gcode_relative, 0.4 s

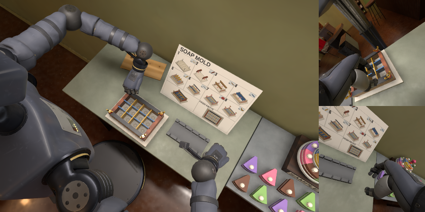R 441 -371 198, -1 0 -100, 100 -1 -1, 36, tips 15 21 125, 24 72 126, 6 72 126, -10 40 66, -21 39 59. L 410 95 139, 0 0 -100, 96 27 0, 9, tips 15 -29 124, 15 -64 126, 6 -44 74, -10 -40 66, -21 -39 59. Base. Camera 200 -334 1054, 25 28 -93, 75 -66 1

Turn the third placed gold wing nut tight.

T2 G91 G1 X6.2 Y-29.6 Z5.6 A0.0 B-0.2 C32.7 S9.2
